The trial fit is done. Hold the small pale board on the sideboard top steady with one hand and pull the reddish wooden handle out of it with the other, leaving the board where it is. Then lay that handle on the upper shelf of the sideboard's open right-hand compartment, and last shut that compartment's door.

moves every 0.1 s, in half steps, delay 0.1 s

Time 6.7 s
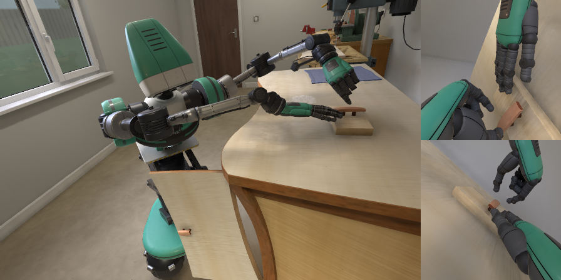C527 R575595432538592497592462492030t555604575i527643597m505653602r483645598l461621588e451569423 L606575437552584483531500595017t515476625i515431625m506456574r490459566l479461560e558558540

R506522499500500500500 L505530497
R494524499501500506500 L504522499
R485530503501500513500 L504518499
R479534504501500516500l499502498 L504516499
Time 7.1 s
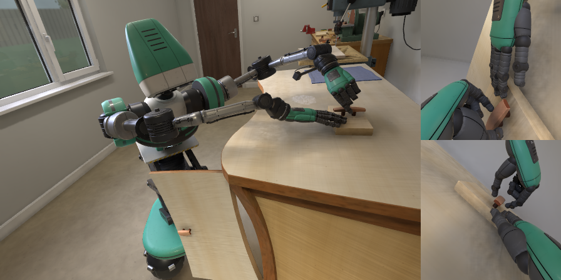C527 R576599432537593497593463493031t555604575i527645595m505656599r482646596l461621587e452571424 L607582436552584483531500595017t515476625i515431625m506456574r490459566l479461560e559560540

R479542504502500521500r500498502l499501498 L504514499
R485542501i501497504m500496505
Rm500492510r501494508l500498502 L503504497
Ri502493510m501490513r501491511
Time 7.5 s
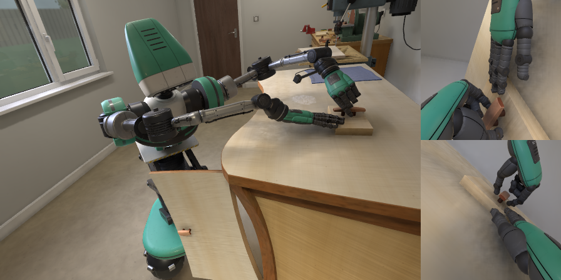C527 R574601432533594496594467493037t555604575i526651587m504662591r482652588l460626581e451571423 L607584436552584483531500595017t515476625i515431625m506456574r490459566l479461560e559561540

R494532501505500515500i502492512m501488515r501490513l500497503
Ri502490513m501486518r501489514l499498501 L504500499
Ri502489515m501485519r501487516l499499500
Ri502487516m501484520r501487516l499499499
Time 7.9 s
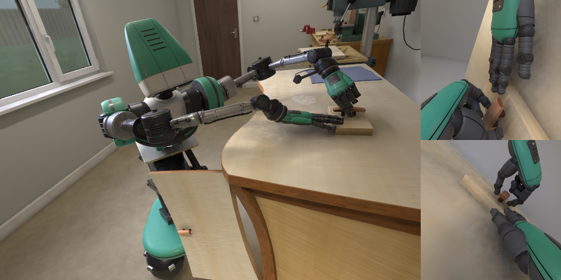C527 R574601432534594497594466493037t555604575i526650587m504661591r482651589l461622586e451571423 L607584436552584483531500595017t515476625i515431625m506456574r490459566l479461560e559561540

R494534499i502486517m501483520r501486516l499500498
Ri502485517m501484519r501485517l499501496 L505502497
Ri502485517m501485517r501485517l498502495
Ri502484517m501484518r501484517l498503494 L505502497
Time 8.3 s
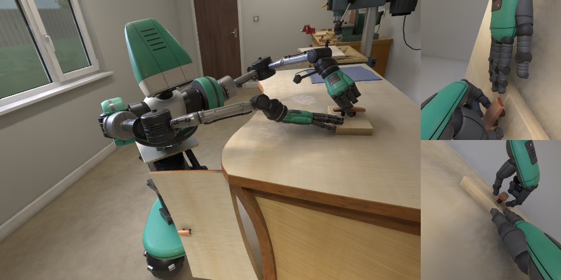C527 R574601432535594497594465493035t555604575i527649590m504659594r482650591l461622587e451571422 L608584436552584483531500595017t515476625i515431625m506456574r490459566l479461560e559561540

Ri501483518m501483519r501485516l499502496
R494538501i501482518m501482519r501485516l499502496
Ri501483517m501481520r501484517l501499501
R500526500501502513500i501482518m501480520r501483517l501499503
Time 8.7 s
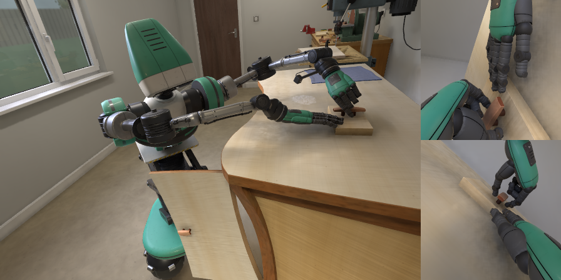C527 R574600432535594497593465493034t555604575i527647592m504658596r482648593l459624581e451571422 L608584436552584483531500595017t515476625i515431625m506456574r490459566l479461560e559561540

R513500499500502498500i501482518m501479520r501482518
R519490496499500496500i501482517m501479519r501483516l501498504
R516498491500500502500m500483513r501487511l500499502
R513508488i499489508m499487510r500490507l500500501
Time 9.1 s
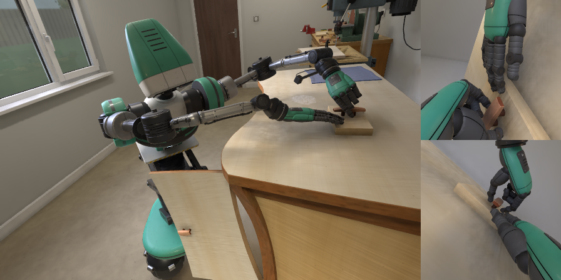C527 R577597431542591496590458494019t555604575i528633607m506643612r483634608l460622585e452571423 L608584436552584483531500595017t515476625i515431625m506456574r490459566l479461560e559561540

R512514484i498493504r500495504 L502502498
R505524485503502513500i498496502m498493506r499498501 L503504497
R494540490504502519500i498499500m498501500r499501500
R483552492503502525500i497500500m497502499r499501499
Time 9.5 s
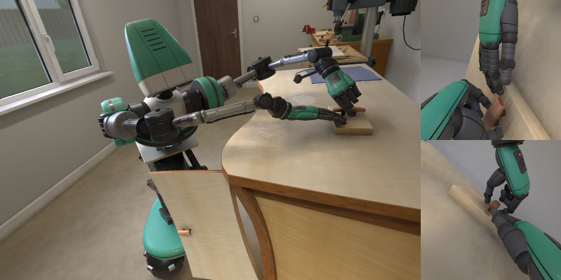C527 R579596430542591497591458494018t555604575i529631608m506642613r484633609l460623585e453572425 L608583436552584483531500595017t515476625i515431625m506456574r490459566l479461560e559560540

R479560493503504531500i497500500m497499500r499500500 L505506497
R483558492504504529500i496498502m497496503r499498502
R492552492i496494506r498497503
Ri497494507
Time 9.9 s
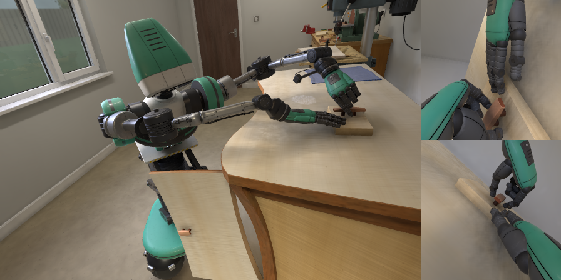C527 R576600431536593497593464494032t555604575i528646593m505656598r483647595l460623585e452572424 L608583436552584483531500595017t515476625i515431625m506456574r490459566l479461560e559560540

Ri497494508m497489512r499493507l500501499
Rm498486515r499492509
Ri497491511r499491510 L507504497
Ri498490512m498484517r499489512 L507506495
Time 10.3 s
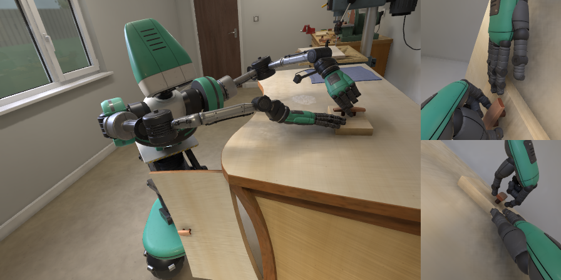C527 R575601431536593497593464495034t555604575i527648591m504658595r482649592l459625583e452572424 L607583436552584483531500595017t515476625i515431625m506456574r490459566l479461560e559561540

Ri498489513m498483518r499489513l501498502 L507508495t500493499i500504500
Ri498488514m498482519r499488513
Ri498487514m498482519r499489512l501499501 Lt500494500i500504500
Ri498487514m498483517r499488513l501498502 Lt500496500i500504500
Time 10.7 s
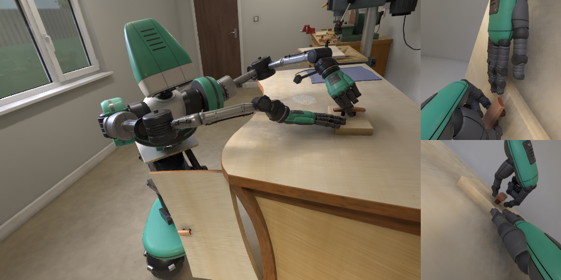C527 R575600431537593497593463495033t555604575i527647593m504657597r482648594l460624584e452572424 L608584436552584483531500595010t515471624i515434625m506456574r490459566l479461560e559560540

Rm498482518r500487513 Li500504500
Ri498486515m498481519r500487513 Lt500496500i500504500
Ri498485515m498481519r500487514 Lt500501500i500504500
Rm498480519r500486514l501498501 Lt500501500i500504500
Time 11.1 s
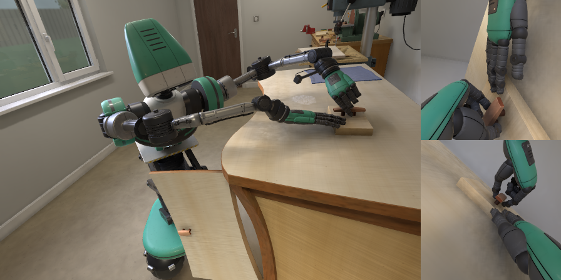C527 R576600431537593497593463495032t555604575i526646594m504656599r482646595l460623585e452572424 L608584436552584483531500595006t515468625i515438625m506456574r490459566l479461560e559561540

Rm499480519 Li501505500
Ri498485514l500499501 Li501505500
Ri498484514m499479519l500501499 Lt501493498i501506498r500500499
Ri498484515l499502499 Lt501485496i502513495m500500497r500500497l500500497
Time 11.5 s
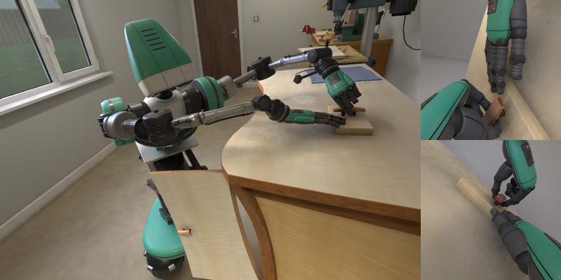C527 R576600431537593497593463495031t555604575i526644595m504655600r482646597l461621586e452572424 L608584436552584483531500595005t515469624i516442626m506456574r490459566l479461560e559560540

R494546490m499479519r500486513l500501500 Lt501484495i502514494l501500497
Ri498484515m499478519 Lt501485496i502514495m500500497r500500497
Rr501486513 Lt501486496i502513495m500500497r500500497l501499497
L505500497t501485495i503514495m500500497
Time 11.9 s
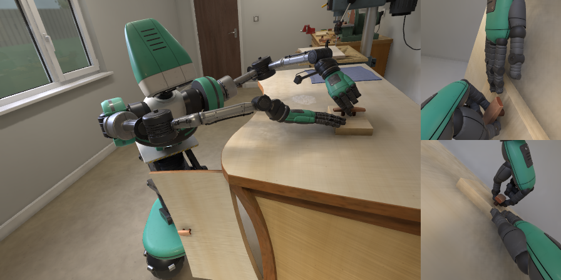C527 R576599431537593497593462495030t555604575i527644596m504655601r482645597l461623586e452572423 L608584436552584483531500595000t516465624i516444625m506456571r490459563l479461556e559561540

Ri499483515m499478519 L505496497i503514494m500500497r500500497
Rm499477519l499500499 L505494495t501484495i503515494m500500497r500500497l500500498
L503490495t500483494i502517493m500500497l500500498
Rm499477519 L503484497t500479492i502520491m500500497r500499497l500500498
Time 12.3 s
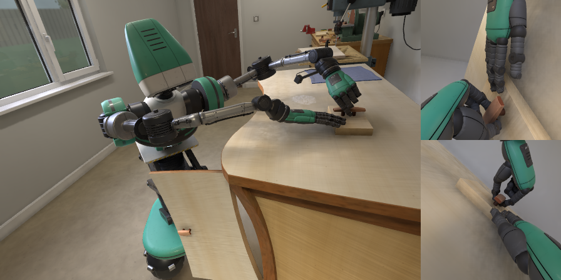C527 R576599431538593497592462495030t555604575i527644597m504654601r482645598l460622585e452572423 L608584436552584483531500595000t518465624i519444625m506456567r490460559l479460553e559560540

L501478496t500476490i502523489m500500497l500499498
Ri498484515m499477519 L500488498502500500500t502482492i502516492m500500497r500499498
L505488497t503483493i503514493m500499498r499499498
L505480495i503515493m500499498l500499499
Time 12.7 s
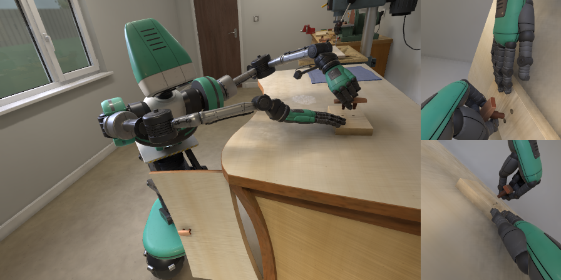C527 R576599431537593497593463495030t555604575i527644597m504654601r482645598l460623585e452572424 L608578436552583483531500595000t515459622i517450623m506455564r490458557l479459552e559558539

Rr500487512 L505476495r499499499
Rm498477520 L505476497r500499499
L505482497t503486495i503513494
L505494495t502491497i502509497
